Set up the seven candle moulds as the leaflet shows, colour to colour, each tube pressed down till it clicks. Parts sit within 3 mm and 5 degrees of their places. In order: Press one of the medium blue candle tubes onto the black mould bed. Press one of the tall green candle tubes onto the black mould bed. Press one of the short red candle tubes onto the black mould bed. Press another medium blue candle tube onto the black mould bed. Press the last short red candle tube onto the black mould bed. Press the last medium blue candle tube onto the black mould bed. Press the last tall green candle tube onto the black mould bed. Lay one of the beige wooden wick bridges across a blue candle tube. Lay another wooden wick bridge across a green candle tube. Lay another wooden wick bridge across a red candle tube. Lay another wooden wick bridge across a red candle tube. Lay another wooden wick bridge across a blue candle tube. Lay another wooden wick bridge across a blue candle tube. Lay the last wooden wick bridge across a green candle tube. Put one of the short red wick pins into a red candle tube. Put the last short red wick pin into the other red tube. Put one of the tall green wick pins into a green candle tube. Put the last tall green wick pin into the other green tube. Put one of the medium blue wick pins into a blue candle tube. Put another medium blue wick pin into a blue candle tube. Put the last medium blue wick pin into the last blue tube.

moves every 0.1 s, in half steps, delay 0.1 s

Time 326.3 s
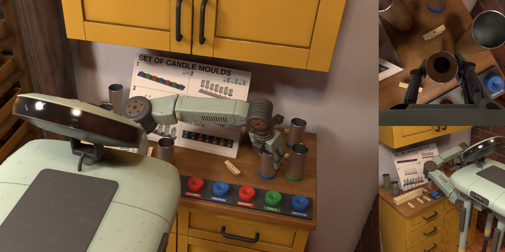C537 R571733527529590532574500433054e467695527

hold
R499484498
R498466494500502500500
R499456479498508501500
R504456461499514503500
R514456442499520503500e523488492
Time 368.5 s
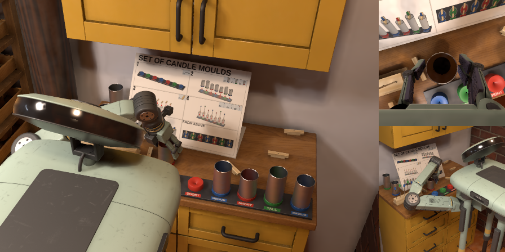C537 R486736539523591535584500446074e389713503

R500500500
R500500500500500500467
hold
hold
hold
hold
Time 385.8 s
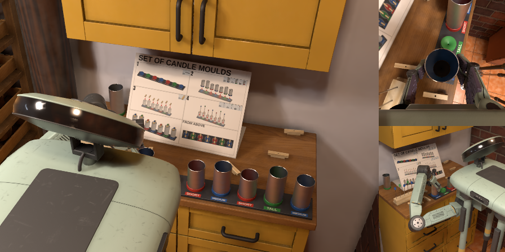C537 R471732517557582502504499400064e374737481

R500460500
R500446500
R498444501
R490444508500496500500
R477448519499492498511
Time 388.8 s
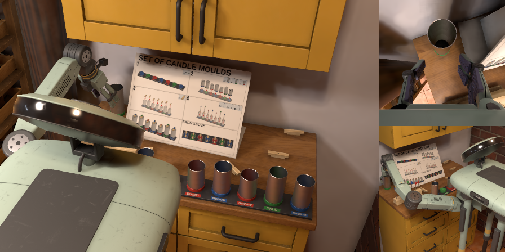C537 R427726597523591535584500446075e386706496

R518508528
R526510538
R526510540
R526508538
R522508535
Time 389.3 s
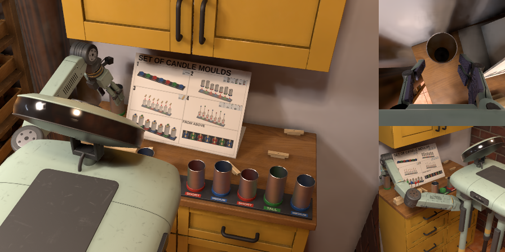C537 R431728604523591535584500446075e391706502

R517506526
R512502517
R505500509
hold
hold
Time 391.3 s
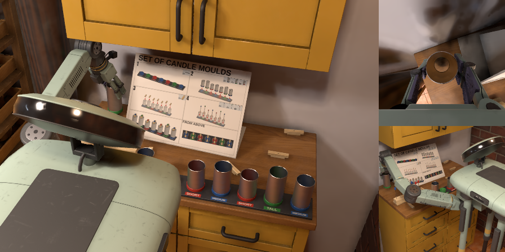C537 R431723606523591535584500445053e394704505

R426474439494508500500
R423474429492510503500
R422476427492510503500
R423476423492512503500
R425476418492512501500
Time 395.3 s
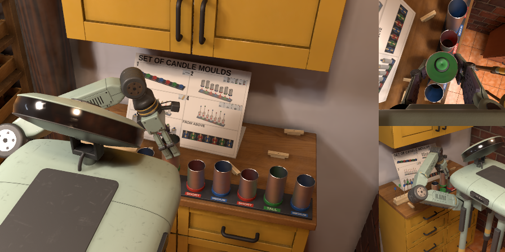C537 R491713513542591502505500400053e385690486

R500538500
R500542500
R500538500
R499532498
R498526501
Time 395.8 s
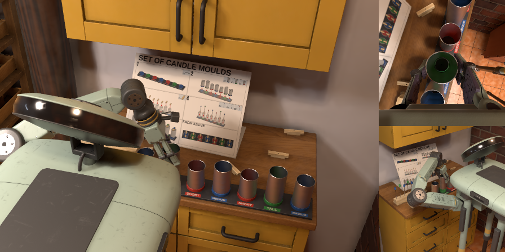C537 R491723513543590502504500400053e383696486

R500524500
R500522500
R500522500
R498522501
R500526500501500502500
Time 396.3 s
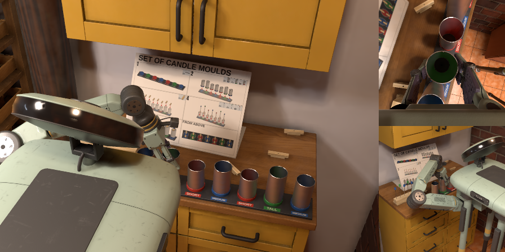C537 R491727513544590502504500400053e381698486

hold
hold
R500508500
R500502500
R500500500
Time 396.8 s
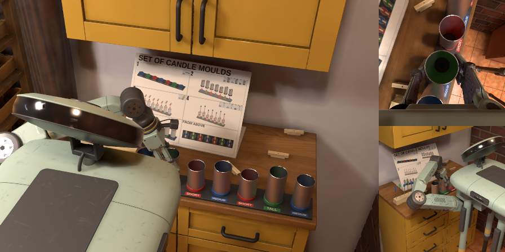C537 R491728513543590502505500400053e381698486

hold
hold
R500498500
hold
R500496500
hold
hold
R500500500
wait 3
R500500500500500500511
hold
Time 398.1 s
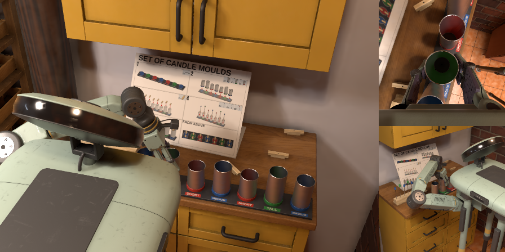C537 R491728513543590502504500400053e382698486

hold
R500500500
hold
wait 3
R500484500
R500466500
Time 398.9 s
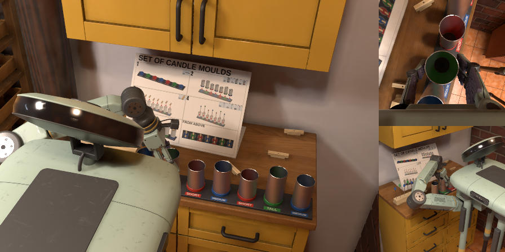C537 R491728513543590502504500400064e382698486

R500456500
R500454500
R500460500
R500468500
R502482499
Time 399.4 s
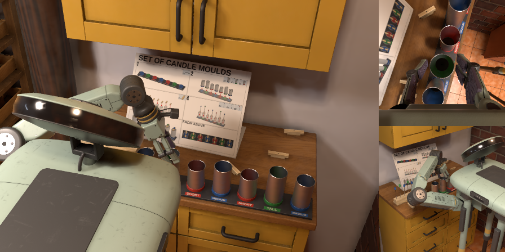C537 R491718513543590502504500400064e384694486

hold
hold
hold
Re501488489
Re499472473
Re499460460
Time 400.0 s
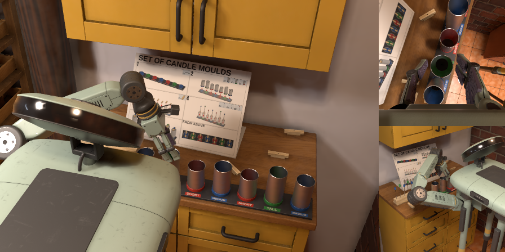C537 R491716513542591502504500400064e384690484

Re501466466
hold
hold
R503500501498500501520
R515498501495498498500e506508523
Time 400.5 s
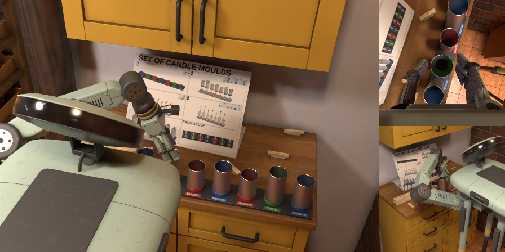C537 R491716513543590502504500400064e384686480

R532496502489494493500e514522548
R553496507483488489500e525534572
R570496514476486485500e536526574
R585500520473484484500e545526577
R593506523471482484500e552530579
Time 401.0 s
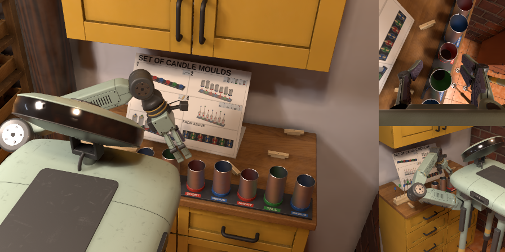C537 R501715514549587494511487401084e389691493

R597514530470480485500
R599518536468480486500
R602522539468478488500
R601524542471478491500
R603524543472478493500
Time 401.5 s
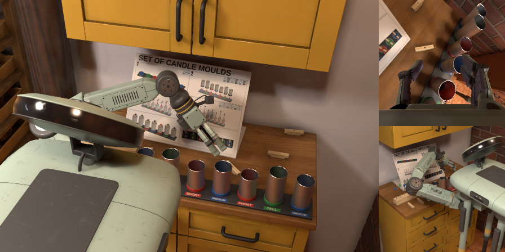C537 R527718522561577480524458412084e405695511

R603524543475478496500
R603526543477476500500
R604526545478474503500
R603524547480472505500
R602524550486472507500
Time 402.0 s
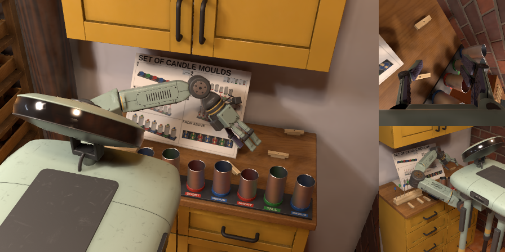C537 R554725532566571475540439431084e428696523

R598526553489470510500e598502521
R595526556492466513500e604500515
R588524559497464516500e604498507
R579522560502464518500e605494498
R568520557506466519500e598490490
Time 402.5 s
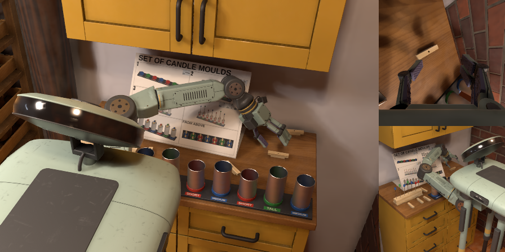C537 R579732546563576485563439452084e455695527

R557516557513466519500e593492487
R550512553517468519500e587490481
R540510550522470520500e580496479
R533506546525472519500e574492475
R528504543527472518500e568488470
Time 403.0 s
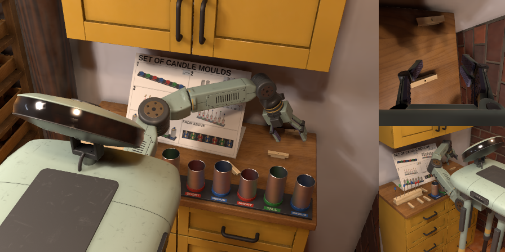C537 R595737561547587512585458469084e484694522

R522500541529474517500e564494472
R517498538531478517500e561498473
R513502538531478517500e555500471
R510500537533480516500
R508500535533482516500
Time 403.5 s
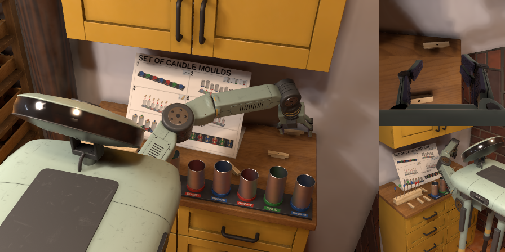C537 R600737569530587540595476479084e497694516

R506500536534484514500
R503502533531486511500
R501504529527488510500
R500504523520490508500
R501504515515494506500
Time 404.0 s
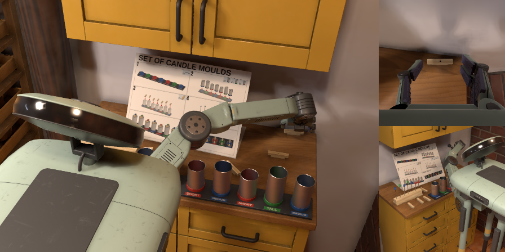C537 R602738578513574566599493489084e509696508

R501500508510496503500
hold
hold
hold
R500500506
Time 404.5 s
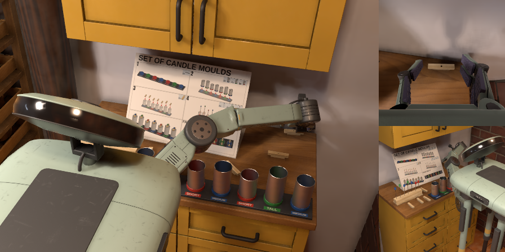C537 R602738580510571570599495491084e511697507

R500502513
R501518510
R501534504500502500500
R500538500
R500528500
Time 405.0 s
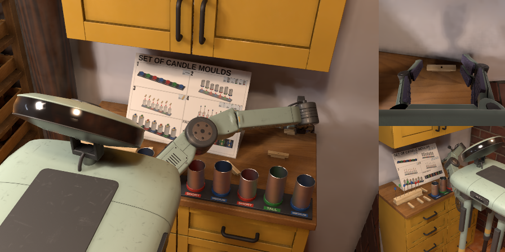C537 R603743582510571570599495490084e511699508

R500516500
R500506500
hold
R500500500499500498474
hold
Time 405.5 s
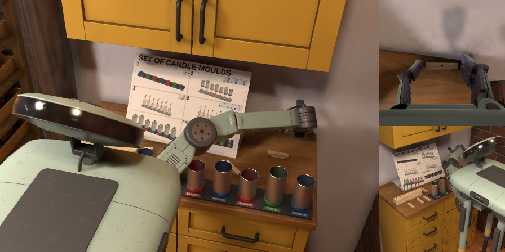C537 R603746581511571570599495490084e511700509

R500500500500500500500
hold
hold
hold
hold
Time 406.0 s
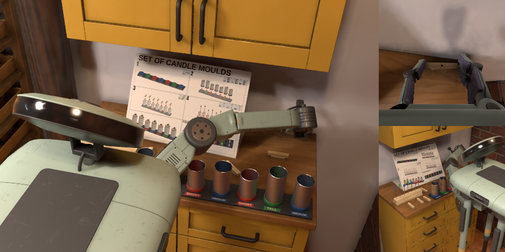C537 R603746581511571570599495490071e511700509

hold
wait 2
R497480499
R494460496500504500500
R487452486496512501500
R476458479492522503500
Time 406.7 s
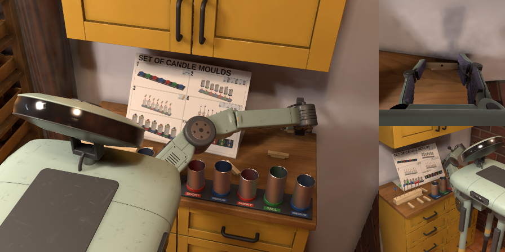C537 R602741581512571570599495488071e507696510

R465468472491530503500e417470541
R459474466489536504500e402490553
R455480462491538503500e398508554
R455482462492540501500e400518549
R452484459494540500500e402524542
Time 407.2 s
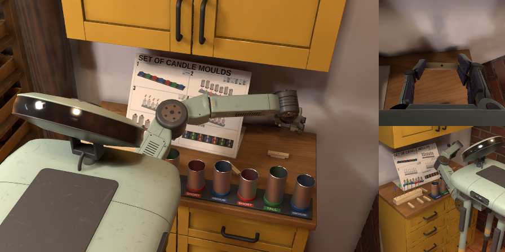C537 R593734573527576560593496463071e488692519

R451484455496540499500
R449482450498542501500
R446482447500542500500
R445480445500540500500
R442478442503540501500
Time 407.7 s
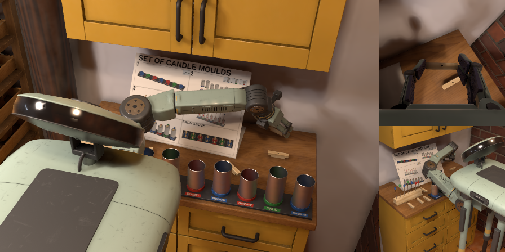C537 R579729560548576543571495430071e458694527

R438474437505540502500
R434472432507540502500
R431468428505540502500
R431466427505540502500
R430466425504542501500
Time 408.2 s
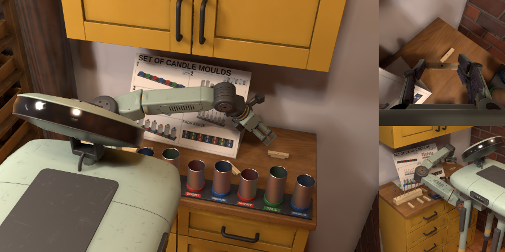C537 R563722544559575530545500411071e439696526

R429468421503542501500
R428470419500542500500
R432476418497542499500
R434484417497542497500e446546489
R438492418494540496500
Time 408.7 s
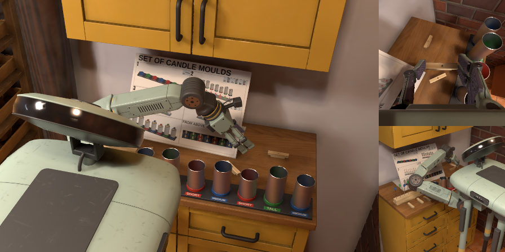C537 R545714524566574509511503401071e421703523

R446504428494536496500
R453512438494530496500
R465516453495522498500
R478514465497516499500
R487508481497510499500
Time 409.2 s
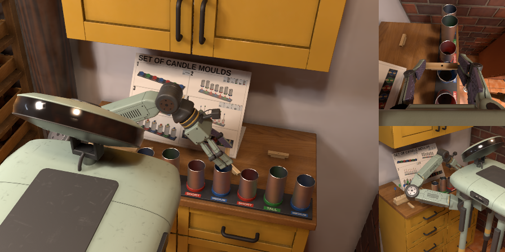C537 R531715507569571488483500402071e411716521

R496504493
hold
hold
hold
R500504500501500502500
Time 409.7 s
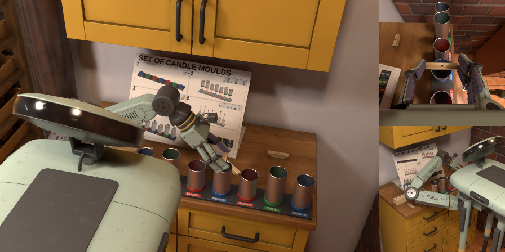C537 R530716504569571484478499402071e410719521

R500508500499500504500
R500512500
R500512500499500503500
R500512500
R500510500
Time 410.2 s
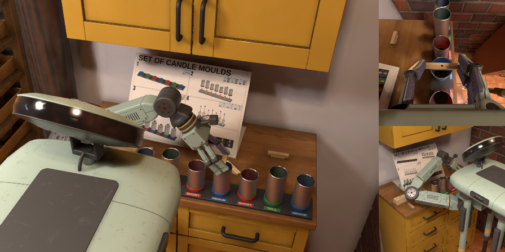C537 R530718504567572483478498402071e410719521

R500506500
hold
hold
R500502500500500500510
R500502500500500500509
hold
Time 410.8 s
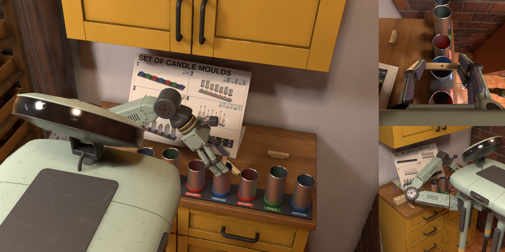C537 R530720504567572483478497402077e410720521

hold
hold
hold
R503480501
R506464504499496503500
R515464512495488510500
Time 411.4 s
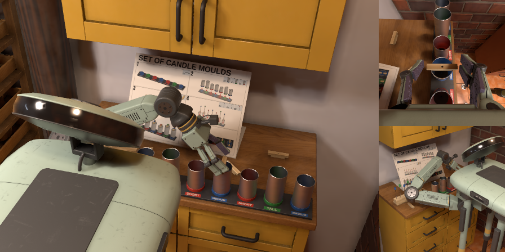C537 R530716504567573484479497402080e411717521

R524474521493482515504
R532488531491476518500
R536500538491470518500
R538512542494466519500
R539522546496466520500
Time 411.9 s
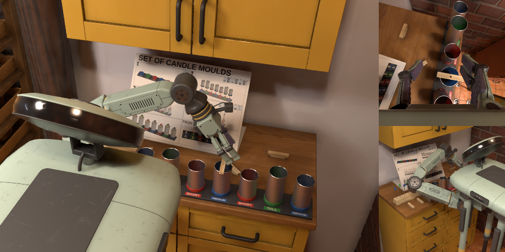C537 R537713512558581491500489401084e418703522

R531534548497468522500
R521542550497468522500e547474507
R512550547498468524500e545496514
R504556543498470526500e549510519
R500558536499472528500e549514519
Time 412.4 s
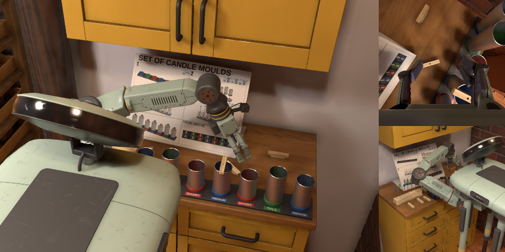C537 R544725525538592504533490406084e433694524

R497558528499474528500
R494554521500476525500
R495544516501480521500e534502507
R495534510501486516500e529516511
R496524508501490510500e522516509
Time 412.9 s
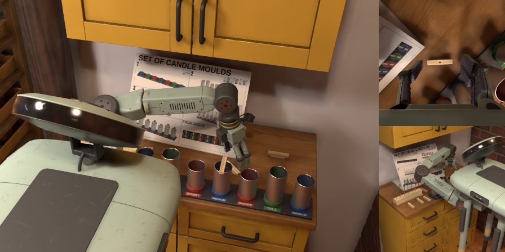C537 R543737530519598508551498414084e442694526

R498512505500494506500e513512506
Re505504502
hold
hold
R501518497
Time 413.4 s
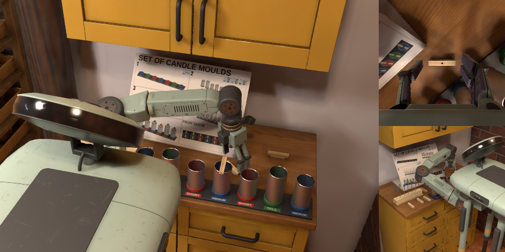C537 R542739531514599509554500416084e445697527

R501536497
R500540500
R500530500
R499516498
hold
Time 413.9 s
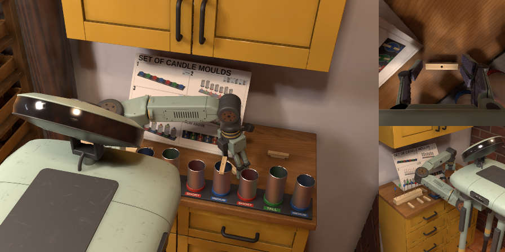C537 R542747531514599509554500416084e444700528

hold
R500500500500502500474
hold
hold
hold
hold
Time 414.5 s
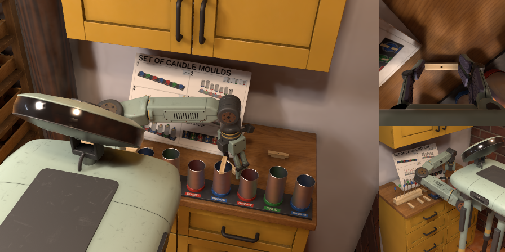C537 R542747531514599509554500416072e444700528

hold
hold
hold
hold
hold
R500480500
